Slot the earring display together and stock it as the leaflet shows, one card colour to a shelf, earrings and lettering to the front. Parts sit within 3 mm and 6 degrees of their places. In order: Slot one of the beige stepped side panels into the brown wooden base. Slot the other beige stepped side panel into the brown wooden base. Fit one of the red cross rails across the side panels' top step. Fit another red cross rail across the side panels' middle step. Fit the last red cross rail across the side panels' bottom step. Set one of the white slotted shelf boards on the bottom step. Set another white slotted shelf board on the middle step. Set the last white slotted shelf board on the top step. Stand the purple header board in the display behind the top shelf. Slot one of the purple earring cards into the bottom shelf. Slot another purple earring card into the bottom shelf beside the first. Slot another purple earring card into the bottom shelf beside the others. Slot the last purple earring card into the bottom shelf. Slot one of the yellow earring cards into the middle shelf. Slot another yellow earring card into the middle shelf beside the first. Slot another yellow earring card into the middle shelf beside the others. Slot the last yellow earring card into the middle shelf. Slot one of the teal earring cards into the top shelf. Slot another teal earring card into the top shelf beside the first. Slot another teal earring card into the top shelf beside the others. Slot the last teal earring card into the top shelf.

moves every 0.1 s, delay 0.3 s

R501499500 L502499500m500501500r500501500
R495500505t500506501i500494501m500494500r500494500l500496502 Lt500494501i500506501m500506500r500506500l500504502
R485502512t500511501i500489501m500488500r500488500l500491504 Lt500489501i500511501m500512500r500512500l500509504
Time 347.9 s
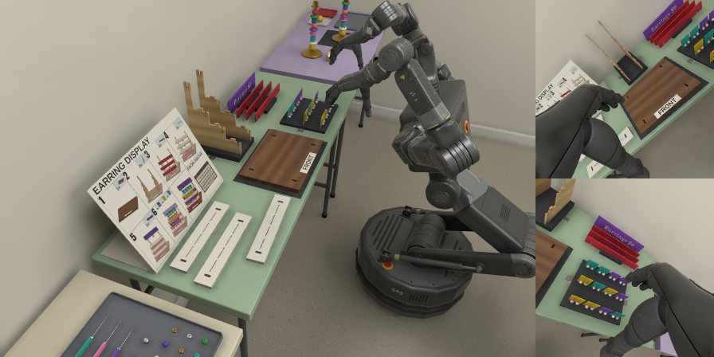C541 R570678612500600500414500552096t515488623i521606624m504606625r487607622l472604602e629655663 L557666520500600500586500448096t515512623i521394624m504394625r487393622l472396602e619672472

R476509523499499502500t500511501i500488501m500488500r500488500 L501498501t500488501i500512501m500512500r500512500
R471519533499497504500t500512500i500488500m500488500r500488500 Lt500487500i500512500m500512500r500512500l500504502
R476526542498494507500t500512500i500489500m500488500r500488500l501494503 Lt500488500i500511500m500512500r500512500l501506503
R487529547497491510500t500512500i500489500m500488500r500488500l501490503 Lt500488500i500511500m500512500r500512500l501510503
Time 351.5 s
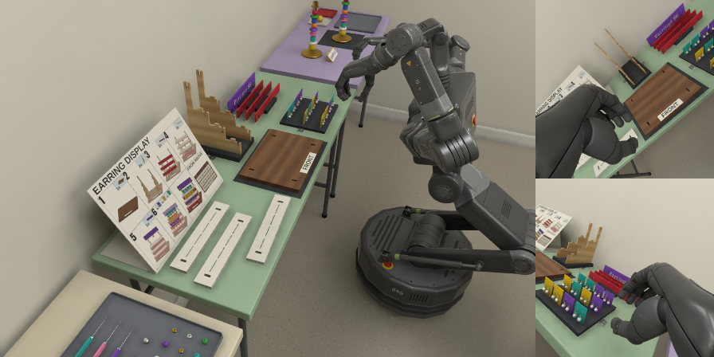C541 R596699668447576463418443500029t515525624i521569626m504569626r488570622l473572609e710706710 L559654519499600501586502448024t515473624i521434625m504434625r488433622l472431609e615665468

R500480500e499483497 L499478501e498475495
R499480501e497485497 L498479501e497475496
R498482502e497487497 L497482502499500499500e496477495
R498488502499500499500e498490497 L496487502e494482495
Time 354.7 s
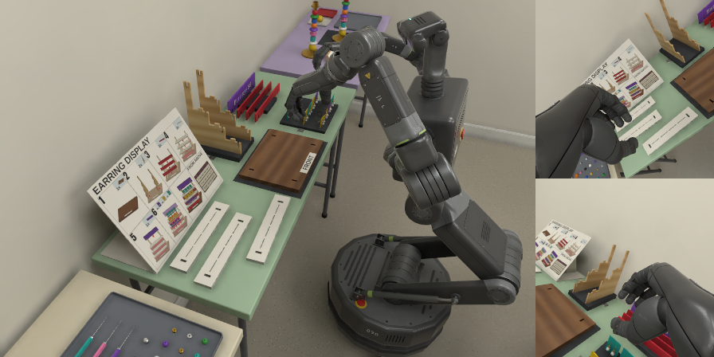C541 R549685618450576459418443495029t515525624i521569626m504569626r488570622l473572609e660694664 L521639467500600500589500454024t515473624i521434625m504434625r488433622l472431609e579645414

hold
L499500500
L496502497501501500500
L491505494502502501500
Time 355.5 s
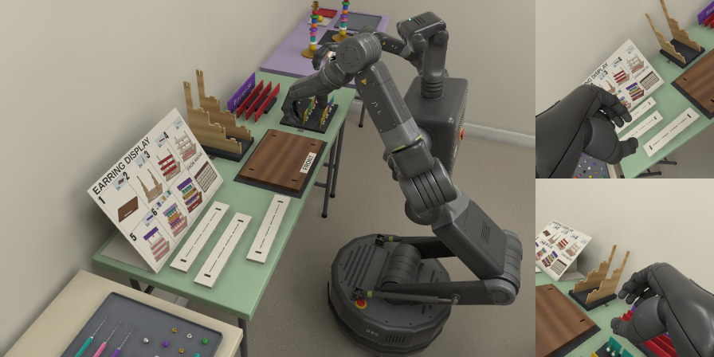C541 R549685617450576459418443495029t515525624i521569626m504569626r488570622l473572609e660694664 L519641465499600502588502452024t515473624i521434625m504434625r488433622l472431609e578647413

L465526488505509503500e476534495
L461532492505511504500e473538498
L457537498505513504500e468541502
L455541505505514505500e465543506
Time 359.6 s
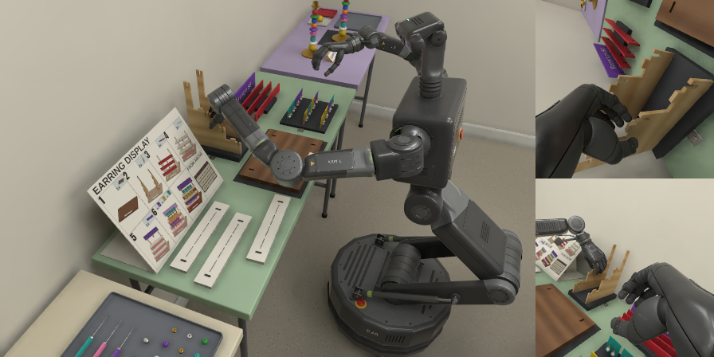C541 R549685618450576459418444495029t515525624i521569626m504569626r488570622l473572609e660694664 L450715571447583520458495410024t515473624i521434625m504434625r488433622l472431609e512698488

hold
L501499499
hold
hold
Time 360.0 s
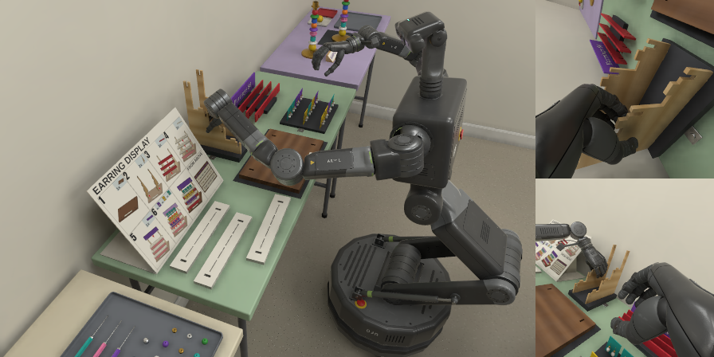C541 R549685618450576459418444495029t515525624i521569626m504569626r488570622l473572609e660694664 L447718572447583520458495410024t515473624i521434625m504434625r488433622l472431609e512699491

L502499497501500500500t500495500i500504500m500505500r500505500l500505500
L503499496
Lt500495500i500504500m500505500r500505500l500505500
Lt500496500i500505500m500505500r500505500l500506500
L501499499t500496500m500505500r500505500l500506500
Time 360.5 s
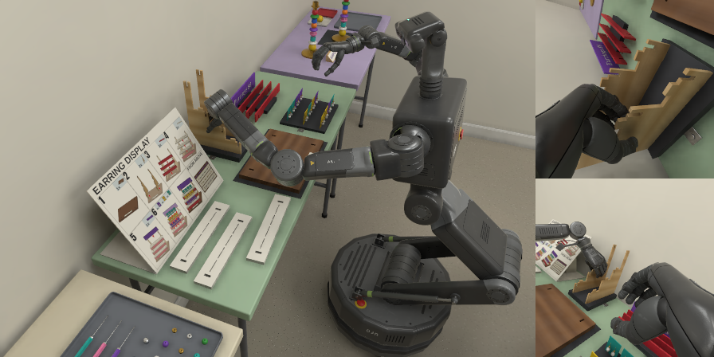C541 R549685618450576459418444495029t515525624i521569626m504569626r488570622l473572609e660694664 L448718571447582520458495410019t515470624i521436625m504436625r488436622l472434609e512699490

Lt500496500i500505500m500505500r500505500l500506500
Lt500496500i500505500m500505500r500505500l500506500
Lt500496500i500505500m500505500r500505500l500505500
Lt500499500i500505500m500505500r500505500
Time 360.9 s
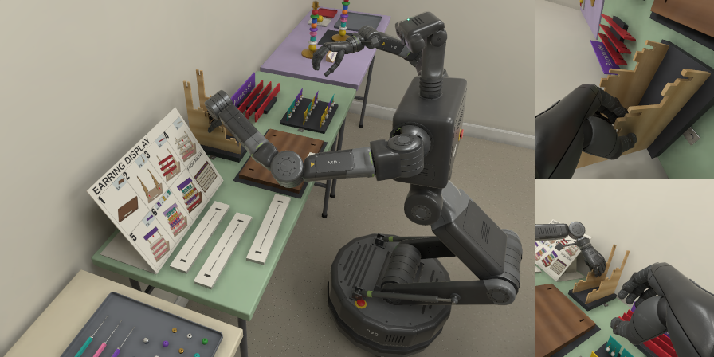C541 R549685618450576459418444495029t515525624i521569626m504569626r488570622l473572609e660694664 L448718571447582521458495410008t515465624i521441625m504442625r488442622l472441609e513699489

Lt500495498i500502499m500500499r500504500l501503500
Lt501489496i500504498m500501498
Lt502482494i499506497m500502498
Lr501504498
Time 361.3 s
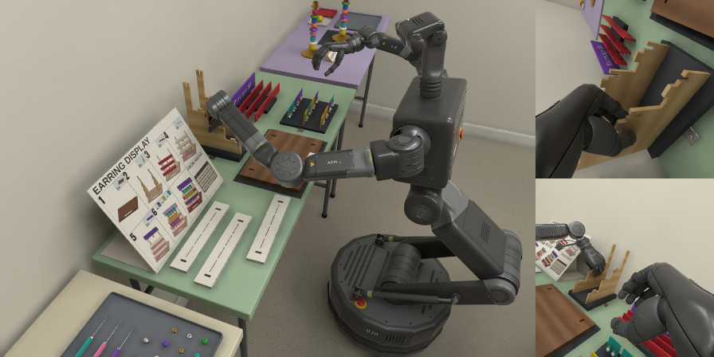C541 R549685618450576459418444495029t515525624i521569626m504569626r488570622l473572609e660694664 L448718571447582521458495410003t515464625i521446626m504447626r487448622l472447610e513699489

L501496499i499508497m500504498
L501485499
L503471499t501485494
L514461499500501500500
L528460498e499487488
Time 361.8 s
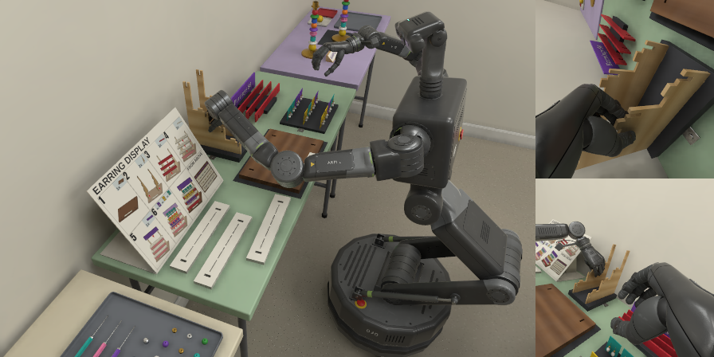C541 R549685618450576459418444495029t515525624i521569626m504569626r488570622l473572609e660694664 L448718571447582520457495410001t515462624i520445625m504446625r488448622l473448610e513699489

L541467496e499494479
L549475496
L554482497500501500500
L555483500t500486495i500510496m501503499r500501499
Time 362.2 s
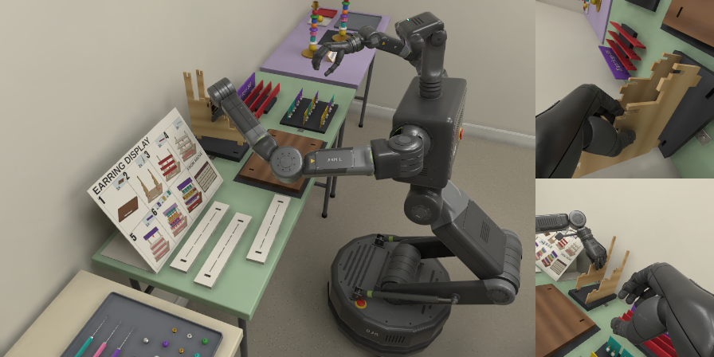C541 R549685618450576459418444495029t515525624i521569626m504569626r488570622l473572609e660694664 L451708571447582521457495410001t516461624i520444626m504447625r488450622l473448610e512694488

L556488502500502501500
L555492505499502501500
L556497508499503501500
L555501511499503500500
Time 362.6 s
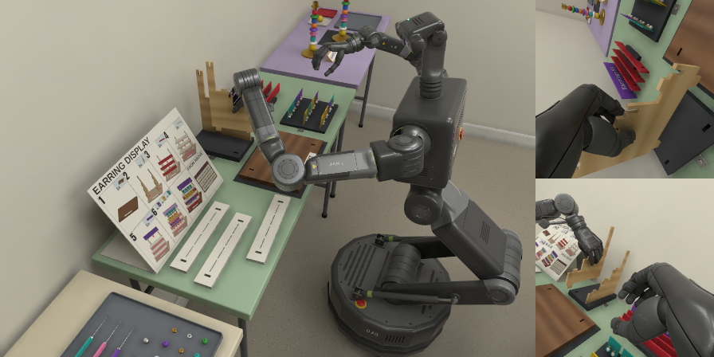C541 R549685618450576459418444495029t515525624i521569626m504569626r488570622l473572609e660694664 L473697570447582521456495410001t516461624i521444626m504447625r488450621l473448610e512695479

L553507515499503500500
L552512518499504501500
L550517520499504502500
L545520520499504501500
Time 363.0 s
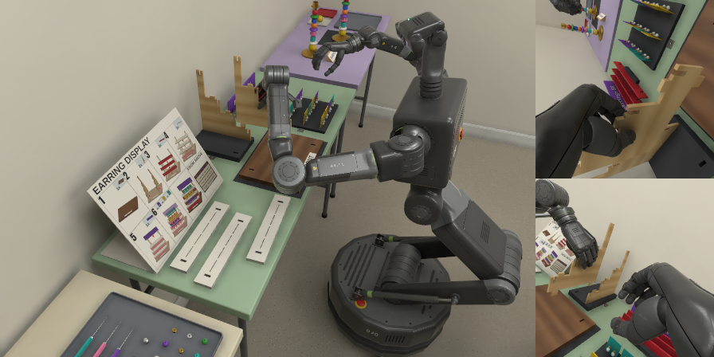C541 R549685618450576459418444495029t515525624i521569626m504569626r488570622l473572609e660694664 L495696573446581522453493412001t516462624i521445625m505446625r488449621l473448610e512696479

L533523515500503501500
L519524508500502500500
L508518502500501500500
L503510500
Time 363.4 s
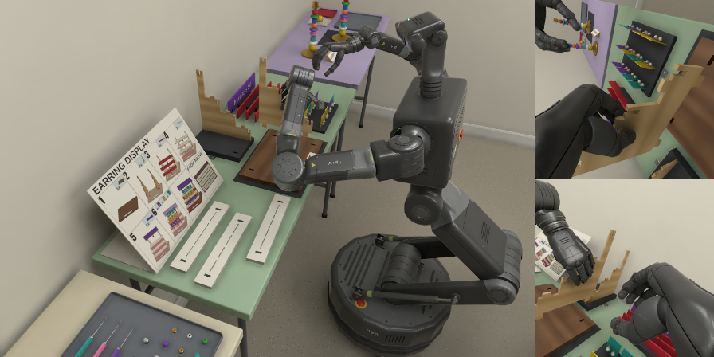C541 R549685618450576459418444495029t515525624i521569626m504569626r488570622l473572609e660694664 L514703581446581523449490414001t516462624i521445625m505446625r488449621l473448610e512699486

hold
hold
hold
L501502498502499500500
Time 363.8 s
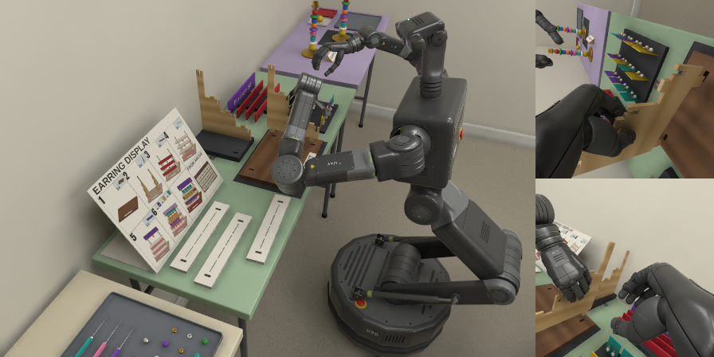C541 R549685618450576459418444495029t515525624i521569626m504569626r488570622l473572609e659694664 L519710584446581524448490415001t516462624i521445625m505446625r488449621l473448610e513703487

L502506498503499499500
L503507497503499499500
L503504498
L502501499501499500500
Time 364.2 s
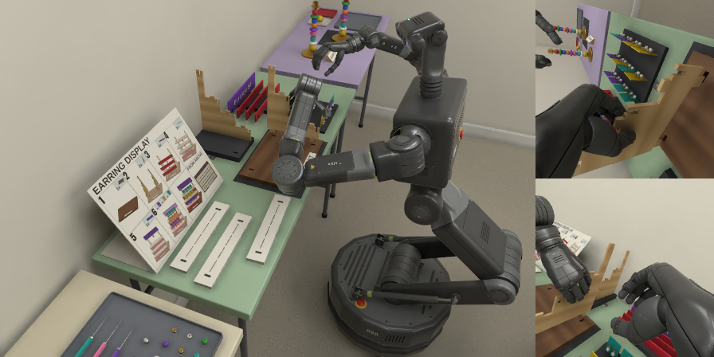C541 R549685618450576459418444495029t515525624i521569626m504569626r488570622l473572609e660694664 L520711584446581524448491415001t516462624i521445625m505446625r488449621l473448610e513704487

L501500499t499486495
hold
hold
hold
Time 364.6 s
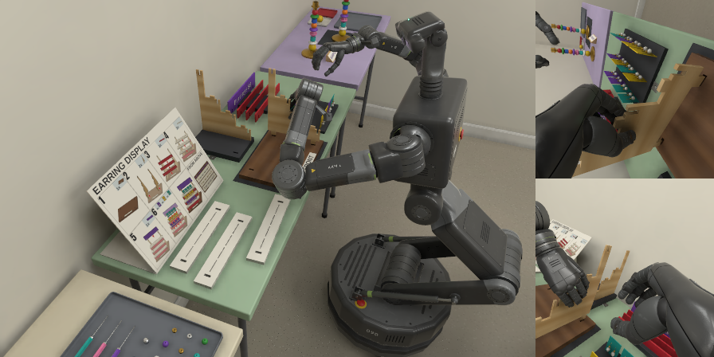C541 R549685618450576459418444495029t515525624i521569626m504569626r488570622l473572609e660694664 L520713584447580526449493414001t516462624i521445625m505446625r488449621l473448610e514706485

L501503498
L501507498501500500500
L501510498
L500510499
L500510499
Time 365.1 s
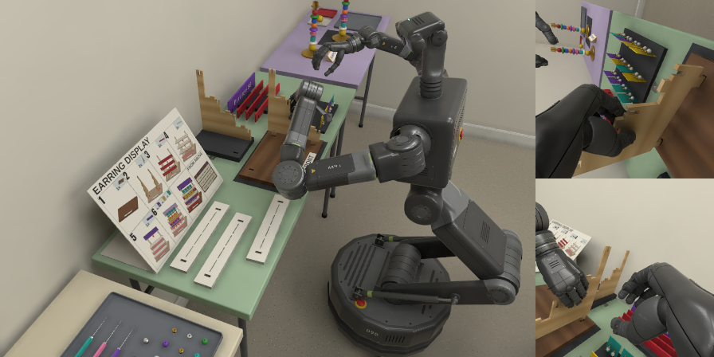C541 R549685618450576459418444495029t515525624i521569626m504569626r488570622l473572609e660694664 L520714583446580526449494414001t516462624i521445625m505446625r488449621l473448610e514707485

L500510499
L500506498
hold
L500502499
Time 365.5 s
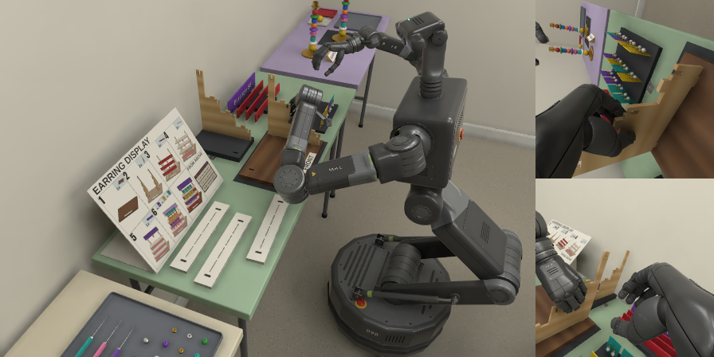C541 R549685618450576459418444495029t515525624i521569626m504569626r488570622l473572609e660694664 L520718584446580526449494414001t516462624i521445625m505446625r488449621l473448610e515710484

hold
hold
L500499499500500500500
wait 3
L501499499
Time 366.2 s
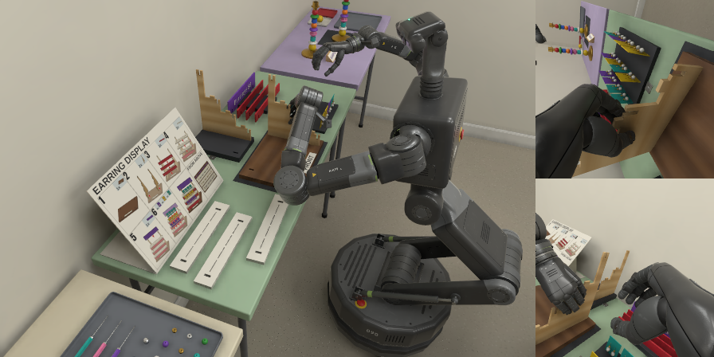C541 R549685618450576459418444495029t515525624i521569626m504569626r488570622l473572609e659694664 L521719584446580527449494414001t515462624i521445625m505446625r488449621l473448610e515710483

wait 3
Lt500490496i499507497m500502499r500501500
Lt500497499i500502499m500501500r500501500
Lt500501500i500499500m500499500r500499500l500499500
L500499498t500501500i500499500m500498500r500498500l500498500
Lt500502500i500498500m500498500r500497500l500497500
Lt500502500i500498500m500497500r500497500l500497500
Lt500506500i500494500m500493500r500492500l499492500
Lt500508500i500491500m500490500r500492499l500486500
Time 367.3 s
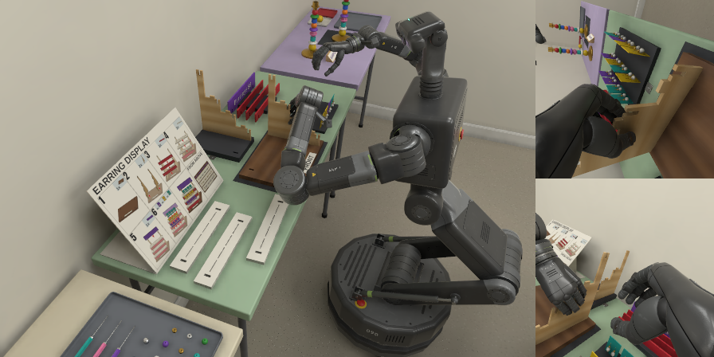C541 R549685618450576459418444495029t515525624i521569626m504569626r488570622l473572609e660694664 L521719584446580527449494414004t515464624i521443625m504445625r488448622l473447610e515710484

Li500493500r500491500l500489500
Lr500493500l500492500
hold
hold
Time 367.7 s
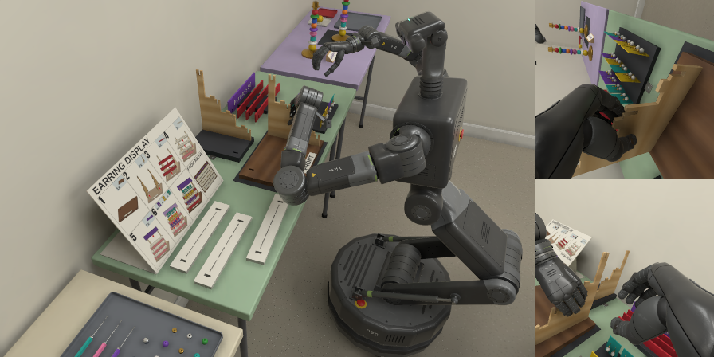C541 R549685618450576459418444495029t515525624i521569626m504569626r488570622l473572609e660694664 L521719583446580527449494414016t515469624i521438625m504438625r487441621l472439610e515710483

L502496498
L509487496500500499500
L517475492
L524462488
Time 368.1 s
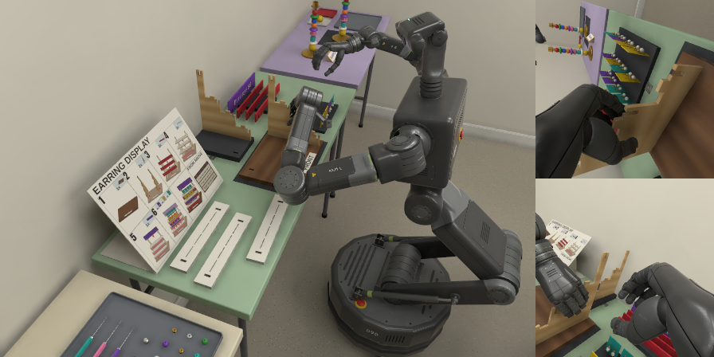C541 R549685618450576459418444495029t515525624i521569626m504569626r488570622l473572609e660694664 L521719583446580527449494414023t515473624i521434625m504434625r487434621l472431610e515710483

L524453485
L513449481500499500500
L495452478
L472464477499498499500
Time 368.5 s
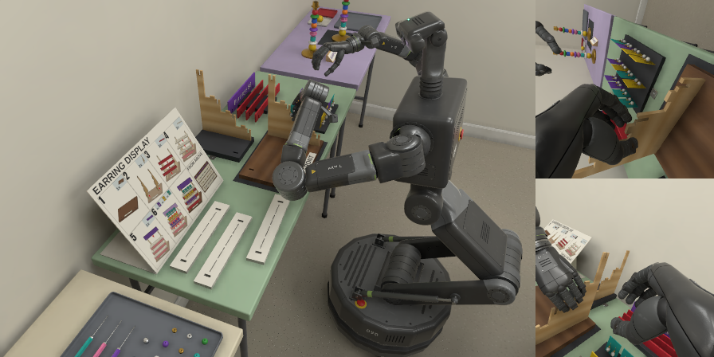C541 R549685618450576459418444495029t515525624i521569626m504569626r488570622l473572609e660694664 L526711581447581527449495414024t515473624i521434625m504434625r487434621l472431610e514706485

L455478480499497499500
L444490486500497499500
L441496493
L442500502500498500500
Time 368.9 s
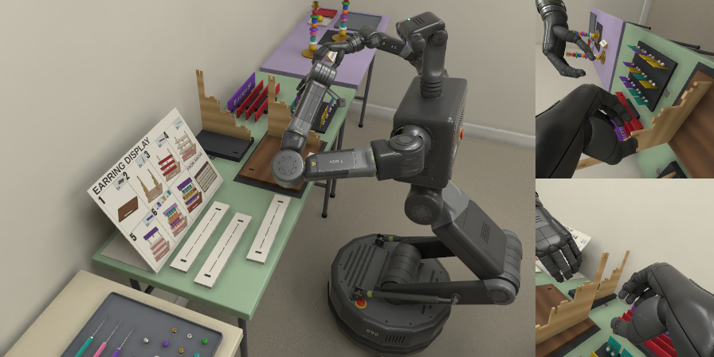C541 R549685618450576459418443495029t515525624i521569626m504569626r488570622l473572609e659694664 L525693574447581526450495413024t515473624i521434625m504434625r487434621l472431610e512695483

L443502511500498500500
L446504521500498500500
L447507527
L450511529
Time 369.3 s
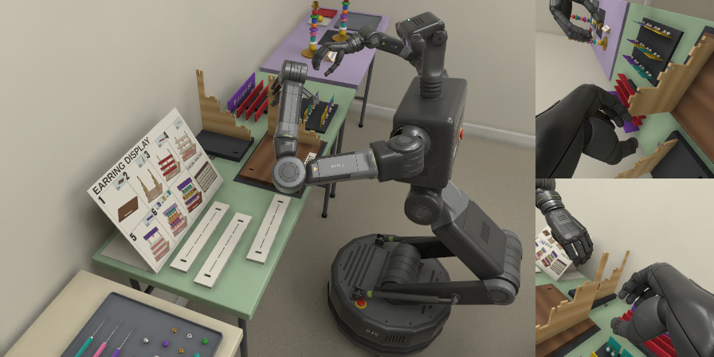C541 R549685618450576459418444495029t515525624i521569626m504569626r488570622l473572609e660694664 L502691570447582524453495412024t515473624i521434625m504434625r487434621l472431610e512695478

L451516528501499501500
L454524525
L458532521500499501500
L463539518
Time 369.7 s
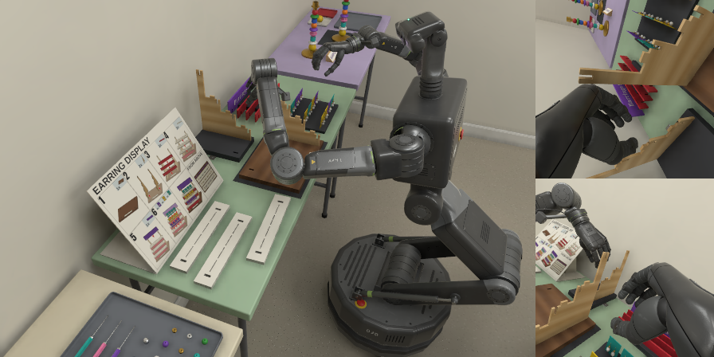C541 R549685618450576459418444495029t515525624i521569626m504569626r488570622l473572609e660694664 L481694580448582523454495411024t515473624i521434625m504434625r487434621l472431610e512694488

L469541514
L476536510
L484526507
L490515504
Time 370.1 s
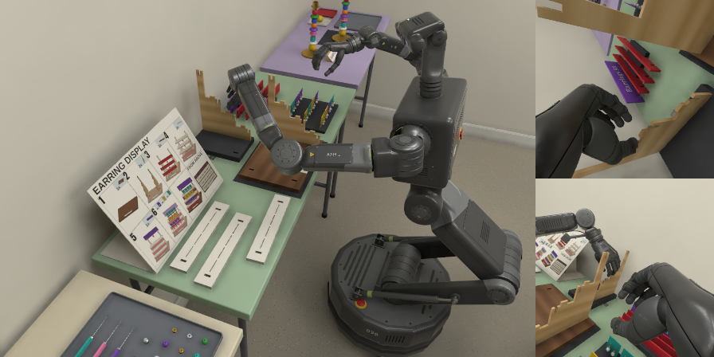C541 R549685618450576459418444495029t515525624i521569626m504569626r488570622l473572609e660694664 L464706589447582522455495411024t515473624i521434625m504434625r487434621l472431610e513695499

L495508502
hold
hold
hold
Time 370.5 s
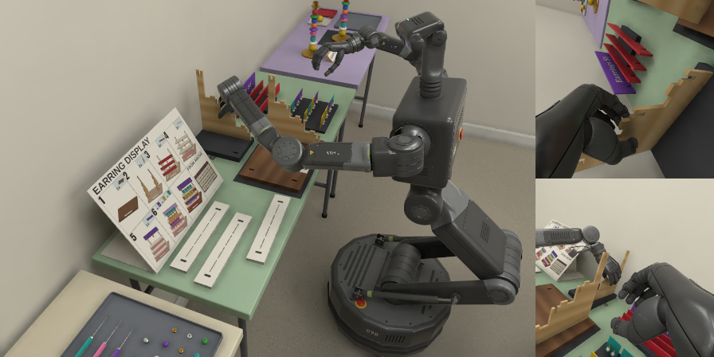C541 R549685618450576459418444495029t515525624i521569626m504569626r488570622l473572609e660694664 L456717592447582522455495411024t515473624i521434625m504434625r487434621l472431610e514698504

L507488495
L515476492
L524463489e495491482
L527461488e495488482
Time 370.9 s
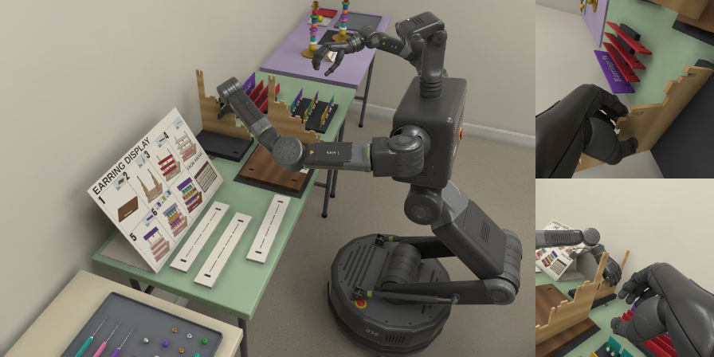C541 R549685618450576459418444495029t515525624i521569626m504569626r488570622l473572609e660694664 L456718593447582522455495411024t515473624i521434625m504434625r487434621l472431610e515698505

L518474490500498499500
L505495493500497499500
L489518500
L479532506
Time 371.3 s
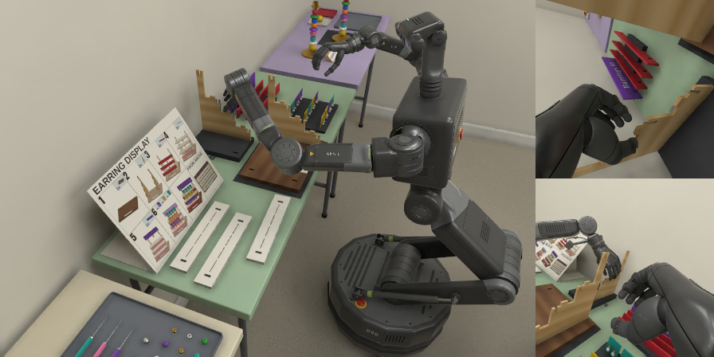C541 R549685618450576459418443495029t515525624i521569626m504569626r488570622l473572609e660694664 L463706589446581522455495411024t515473624i521434625m504434625r487434621l472431610e513695499

L479532507
L485523505
L492512503
L496507501
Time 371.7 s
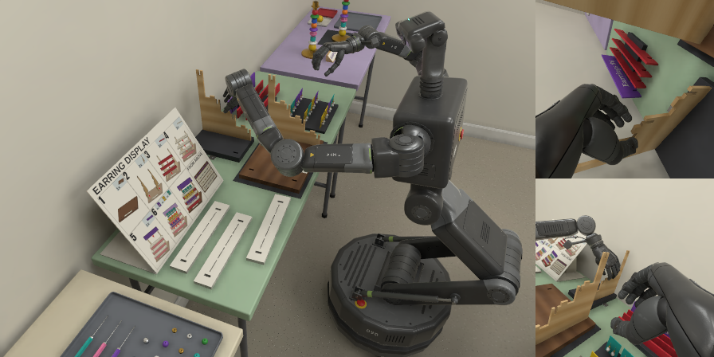C541 R549685618450576459418444495029t515525624i521569626m504569626r488570622l473572609e660694664 L461711589447582521458495409024t515473624i521434625m504434625r487434621l472431610e513697499

hold
hold
hold
Lt500497500i500503500m500503500r500502500l500504500
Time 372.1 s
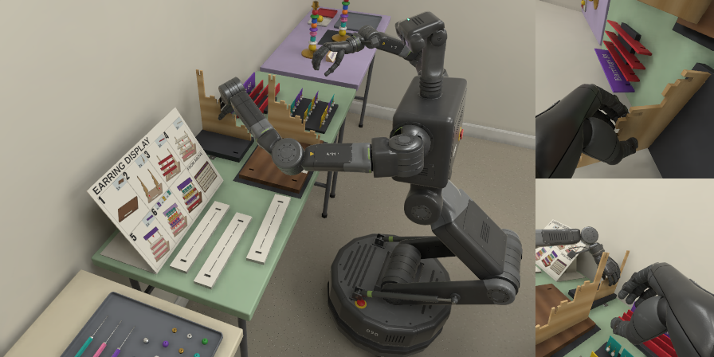C541 R549685618450576459418444495029t515525624i521569626m504569626r488570622l473572609e660694664 L456718591447582521458495410024t515473624i521434625m504434625r487434621l472431610e514698503

Lt500495500i500505500m500505500r500504500l500506500
Lt500495500i500505500r500504500l500506500
Lt500496500i500505500m500505500r500504500l500506500
Lt500496500i500505500m500505500r500504500l500506500
Lt500496500i500505500m500505500r500504500l500507500
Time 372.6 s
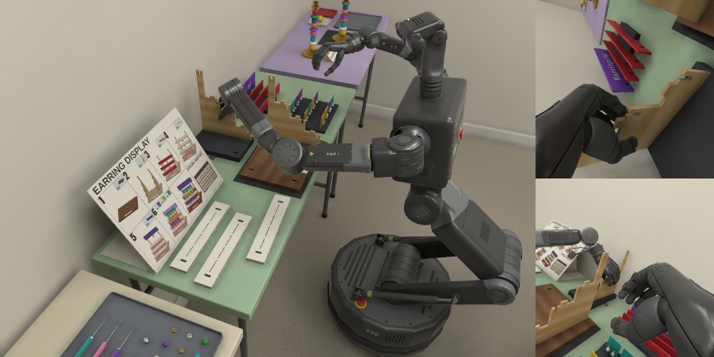C541 R549685618450576459418444495029t515525624i521569626m504569626r488570622l473572609e660694664 L456718591446582521458495409019t515470624i521436625m504436625r487435621l472434610e514699503

Lt500496500i500506500m500505500r500505500l501507499
Lt500496500i500506500m500505500r500505500
Lt500496500m500505500r500505500
Lt500496499i500503499m500500499r500507500l500503500
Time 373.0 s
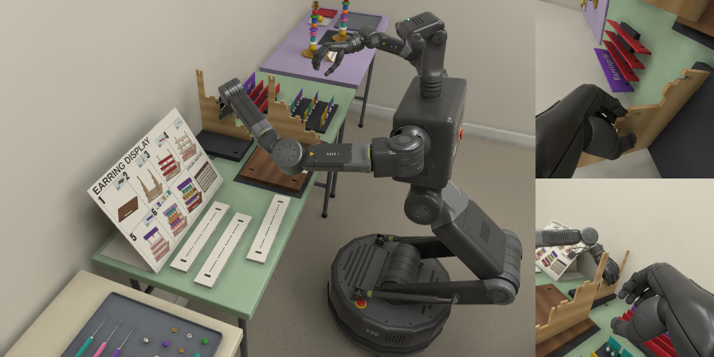C541 R549685618450576459418444495029t515525624i521569626m504569626r488570622l473572609e660694664 L456718591446582521458495409007t515465624i521442626m504443625r487441621l472442610e514699503

Lt501490496i499506497m500501498
Lt502485494i499508496m500502498
Lt502484494i499509496r501503499
Lm500504499
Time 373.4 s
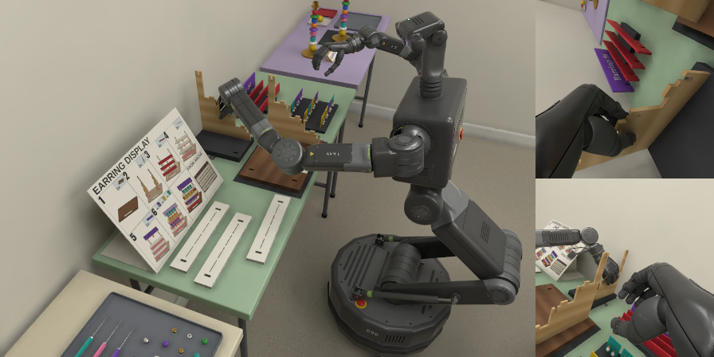C541 R549685618450576459418444495029t515525624i521569626m504569626r488570622l473572609e660694664 L456718591446582521458495409003t515464625i521445626m504446626r487447622l473447609e514699503

L500496499r501504498
L500484498t501485495m500503499
L502471495r500503498
L511468482500501501500
L521476466499503501500
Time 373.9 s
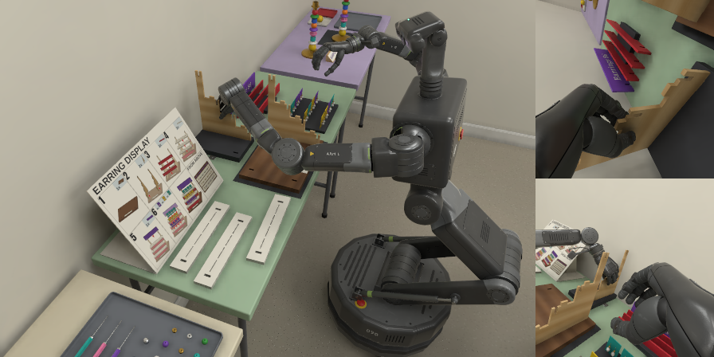C541 R549685618450576459418444495029t515525624i521569626m504569626r488570622l473572609e660694664 L456718591446582521458495410001t515462624i521446625m504447625r488448622l473449609e514698503

L527488453499504501500
L530495449499504501500
L533499449499504501500e502512446
L535499451498503501500
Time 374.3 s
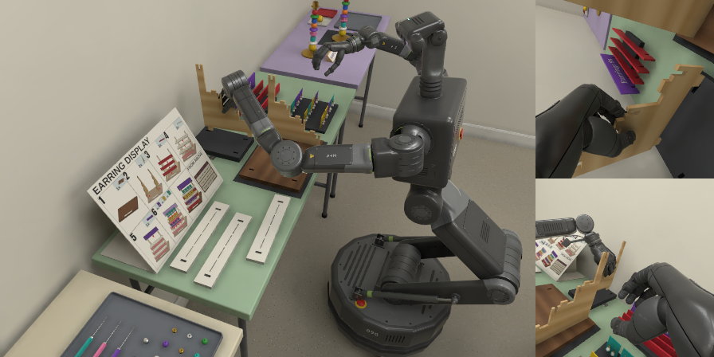C541 R549685618450576459418443495029t515525624i521569626m504569626r488570622l473572609e660694664 L461707583446581521456494411001t516462624i521445626m504447625r487449621l473449609e513696497

L536499452499503500500
L537498452499502500500
L538499453499502500500
L539499453
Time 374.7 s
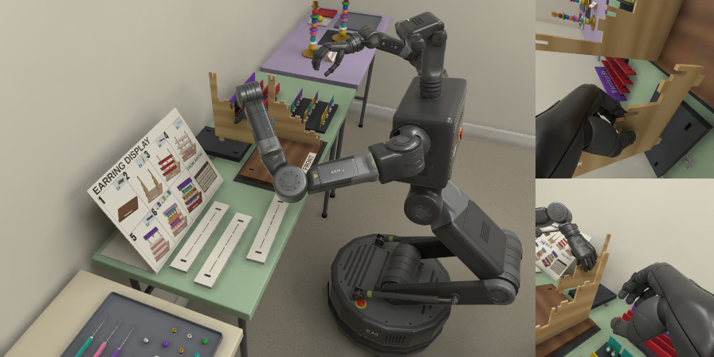C541 R549685618450576459418444495029t515525624i521569626m504569626r488570622l473572609e660694664 L474707564445580523452492413001t516462624i521445626m504447625r487449621l473449609e513701475

L539499454
L537499456499501500500
L531504464
L523509473
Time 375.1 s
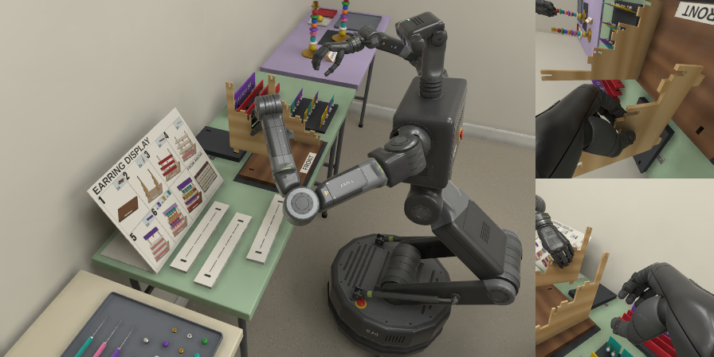C541 R549685617450576459418444495029t515525624i521569626m504569626r488570622l473572609e660694664 L488707546445580523450491414001t516462624i521445626m504447625r487449621l473449609e519704455

L513510486500501499500
L505508494
hold
Lt499486495i499511497r500501500
